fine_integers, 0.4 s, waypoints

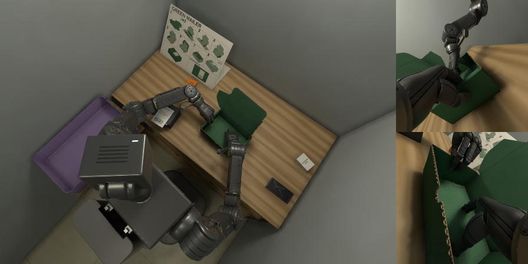R 498 -23 33, 2 2 -100, 71 70 3, 81, tips 13 -8 103, 20 88 104, 5 89 105, -8 34 56, -18 33 50. L 494 120 76, 1 -36 -93, -2 93 -36, 4, tips 14 -32 103, 20 -48 105, 6 -48 104, -9 -36 47, -18 -35 43. Base. Camera 131 -141 1223, 23 22 -95, 70 -72 1
49795,-2323,3331,12017,28891,352,8060,1251,-816,10275,1991,8844,10448,507,8923,10453,-832,3407,5572,-1818,3328,4956,49425,12008,7640,-303,30864,-5774,362,1373,-3186,10285,2022,-4770,10480,565,-4846,10433,-850,-3623,4730,-1846,-3460,4294,0,0,0

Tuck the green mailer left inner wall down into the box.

49392,-2686,1785,12225,29028,-81,6891,1834,-514,10379,1990,8856,10499,397,7371,10799,-833,3411,5585,-1833,3314,4907,49576,11899,7401,-305,31196,-3713,29,2028,-6958,7697,1640,-3025,9554,389,-3145,9401,-857,-3636,4718,-1819,-3462,4284,-3,-4,0
